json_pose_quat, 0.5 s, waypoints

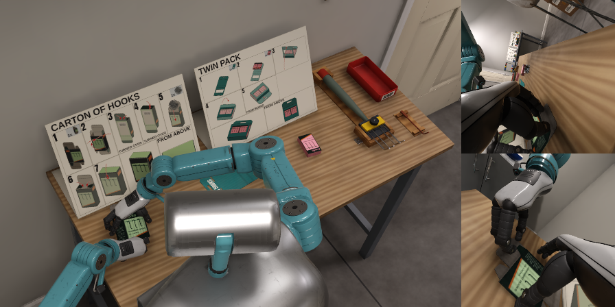R 471 -72 25, 0 -1 -100, 32 95 -1, 94, tips 15 -8 124, 22 101 126, 4 101 126. L 406 -29 24, 45 -24 -86, 35 93 -8, 21, tips 15 -29 124, 21 -65 125, 4 -65 125. Base. Camera -318 417 1567, 42 -45 -79, -65 -76 9
{"right": {"position": [0.471, -0.072, 0.025], "rotation": [0.000, 0.163, 0.987, -0.005], "gripper": 0.094, "thumb": [0.015, -0.008, 0.124], "index": [0.022, 0.101, 0.126], "middle": [0.004, 0.101, 0.126]}, "left": {"position": [0.406, -0.029, 0.024], "rotation": [0.249, 0.161, 0.951, -0.083], "gripper": 0.021, "thumb": [0.015, -0.029, 0.124], "index": [0.021, -0.065, 0.125], "middle": [0.004, -0.065, 0.125]}, "base": [0.000, 0.000, 0.000]}

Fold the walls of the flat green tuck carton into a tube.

{"right": {"position": [0.468, -0.078, 0.017], "rotation": [0.000, 0.183, 0.983, 0.008], "thumb": [0.015, -0.008, 0.125]}, "left": {"position": [0.406, -0.030, 0.012], "rotation": [0.246, 0.168, 0.951, -0.086], "gripper": 0.022, "thumb": [0.015, -0.028, 0.124], "index": [0.022, -0.065, 0.126], "middle": [0.004, -0.066, 0.125]}}
